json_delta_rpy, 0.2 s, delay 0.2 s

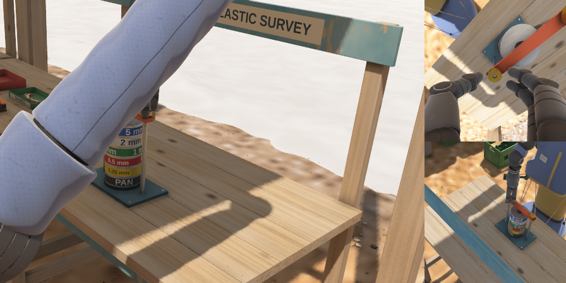R 659 57 263, 0 0 -100, 75 66 0, 50, tips 0 -37 177, 15 35 178, -15 35 179. Base. Camera -196 -837 652, 74 58 -36, 64 -76 9

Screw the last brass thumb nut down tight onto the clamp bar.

{"arm": {"position": {"x": 0.1, "y": 0.1, "z": 16.5}, "grip": 0.53}}
